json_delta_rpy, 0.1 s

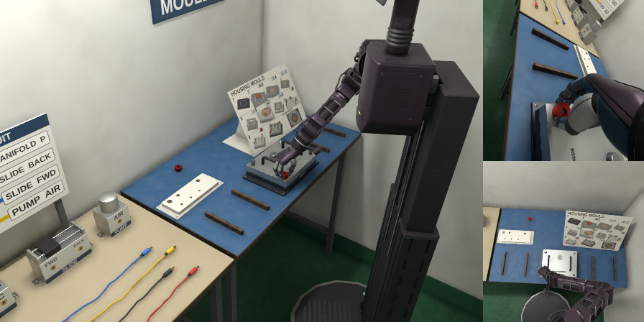R 322 -181 76, 0 1 -100, 92 40 0, 21, tips 9 23 104, 20 53 105, 4 59 106, -8 36 47, -18 35 42. Base. Camera 322 1175 1070, 10 -82 -57, -99 -12 0

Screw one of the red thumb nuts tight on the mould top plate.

{"arm": {"grip": 0.07}}
